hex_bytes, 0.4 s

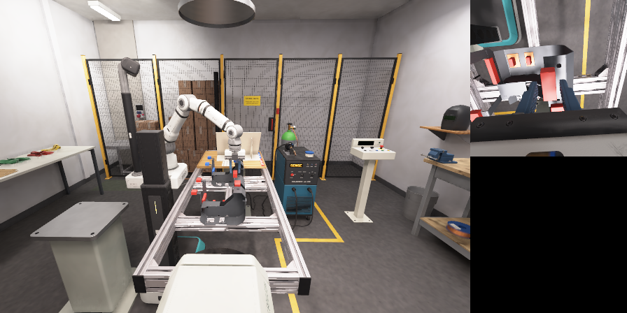R -1 407 1039, 1 100 -1, 100 -1 -2, 35. Base. Camera 638, 0 30 96, 100 0 0

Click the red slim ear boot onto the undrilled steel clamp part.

9D18036D47F780066BAE0800800800
